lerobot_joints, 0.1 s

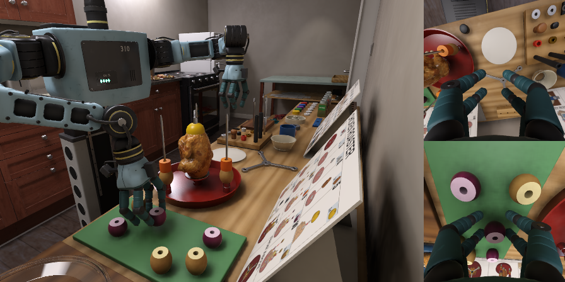R joints 82 55 -104 116 67 -65 -41, 449 -182 850, 20 7 -98, -31 95 0, 35, tips 18 -26 131, 19 26 131, -19 26 132, -19 -25 132. L joints 98 71 -89 122 97 -96 -43, 397 267 1021, 0 0 -100, 7 100 0, 27, tips 18 21 131, 19 -22 131, -19 -21 131, -19 21 131. Torso joints 703. Base. Camera 856 -477 1197, -57 75 -34, 80 60 -2
{"right_j1.pos": 82.2, "right_j2.pos": 54.7, "right_j3.pos": -104.5, "right_j4.pos": 115.7, "right_j5.pos": 66.8, "right_j6.pos": -64.9, "right_j7.pos": -40.8, "right_grip.pos": 32, "right_thumb_x.pos": 18.5, "right_thumb_y.pos": -25.7, "right_thumb_z.pos": 131.1, "right_index_x.pos": 18.6, "right_index_y.pos": 25.9, "right_index_z.pos": 131.3, "right_middle_x.pos": -18.6, "right_middle_y.pos": 26.3, "right_middle_z.pos": 132.4, "right_ring_x.pos": -18.6, "right_ring_y.pos": -24.8, "right_ring_z.pos": 131.7, "left_j1.pos": 98.5, "left_j2.pos": 71.0, "left_j3.pos": -89.4, "left_j4.pos": 122.3, "left_j5.pos": 96.8, "left_j6.pos": -95.7, "left_j7.pos": -42.6, "left_grip.pos": 24, "left_thumb_x.pos": 18.3, "left_thumb_y.pos": 21.2, "left_thumb_z.pos": 131.1, "left_index_x.pos": 18.6, "left_index_y.pos": -21.7, "left_index_z.pos": 131.5, "left_middle_x.pos": -18.6, "left_middle_y.pos": -21.0, "left_middle_z.pos": 131.3, "left_ring_x.pos": -18.6, "left_ring_y.pos": 21.0, "left_ring_z.pos": 131.1, "t1.pos": 702.9, "forward.pos": 0.0, "left.pos": 0.0, "turn_left.pos": 0.0}

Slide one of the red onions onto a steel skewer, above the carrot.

{"right_j1.pos": 87.5, "right_j2.pos": 52.8, "right_j3.pos": -100.5, "right_j4.pos": 116.3, "right_j5.pos": 75.6, "right_j6.pos": -70.0, "right_j7.pos": -52.6, "right_grip.pos": 31, "right_thumb_x.pos": 18.4, "right_thumb_y.pos": -25.4, "right_thumb_z.pos": 131.0, "right_index_x.pos": 18.6, "right_index_y.pos": 25.6, "right_index_z.pos": 131.3, "right_middle_x.pos": -18.6, "right_middle_y.pos": 21.4, "right_middle_z.pos": 131.7, "right_ring_x.pos": -18.6, "right_ring_y.pos": -20.8, "right_ring_z.pos": 131.1, "left_j1.pos": 98.5, "left_j2.pos": 71.0, "left_j3.pos": -89.4, "left_j4.pos": 122.3, "left_j5.pos": 96.8, "left_j6.pos": -95.7, "left_j7.pos": -42.7, "left_grip.pos": 24, "left_thumb_x.pos": 18.3, "left_thumb_y.pos": 20.8, "left_thumb_z.pos": 131.5, "left_index_x.pos": 18.6, "left_index_y.pos": -21.0, "left_index_z.pos": 131.7, "left_middle_x.pos": -18.6, "left_middle_y.pos": -21.0, "left_middle_z.pos": 131.5, "left_ring_x.pos": -18.6, "left_ring_y.pos": 20.8, "left_ring_z.pos": 131.1, "t1.pos": 702.9, "forward.pos": 0.0, "left.pos": 0.0, "turn_left.pos": 0.0}
